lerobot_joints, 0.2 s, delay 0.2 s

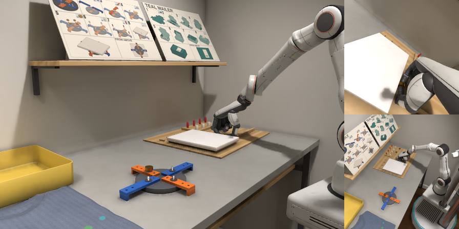R joints 11 15 112 33 29 -68, 653 -31 11, -1 1 -100, 96 28 -1, 1, tips 25 50 154, 26 82 156, 9 62 105, -14 57 93, -30 55 84. Torso joints 368. Base. Camera -263 913 358, 81 -56 -18, -57 -82 0
{"j1.pos": 10.9, "j2.pos": 15.1, "j3.pos": 111.9, "j4.pos": 33.4, "j5.pos": 29.2, "j6.pos": -67.6, "grip.pos": 1, "thumb_x.pos": 24.8, "thumb_y.pos": 49.9, "thumb_z.pos": 154.2, "index_x.pos": 25.9, "index_y.pos": 82.4, "index_z.pos": 156.2, "middle_x.pos": 9.1, "middle_y.pos": 61.6, "middle_z.pos": 104.7, "ring_x.pos": -14.1, "ring_y.pos": 57.2, "ring_z.pos": 93.3, "little_x.pos": -30.4, "little_y.pos": 55.4, "little_z.pos": 84.5, "t1.pos": 367.6, "forward.pos": 0.0, "left.pos": 0.0, "turn_left.pos": 0.0}

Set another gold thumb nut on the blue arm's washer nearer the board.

{"j1.pos": 12.1, "j2.pos": 15.2, "j3.pos": 110.2, "j4.pos": 31.4, "j5.pos": 31.5, "j6.pos": -67.4, "grip.pos": 0, "thumb_x.pos": 25.7, "thumb_y.pos": 58.8, "thumb_z.pos": 150.6, "index_x.pos": 27.1, "index_y.pos": 74.3, "index_z.pos": 152.6, "middle_x.pos": 9.2, "middle_y.pos": 60.8, "middle_z.pos": 95.9, "ring_x.pos": -13.9, "ring_y.pos": 57.1, "ring_z.pos": 86.2, "little_x.pos": -29.0, "little_y.pos": 57.2, "little_z.pos": 77.4, "t1.pos": 367.6, "forward.pos": 0.0, "left.pos": 0.1, "turn_left.pos": 0.0}
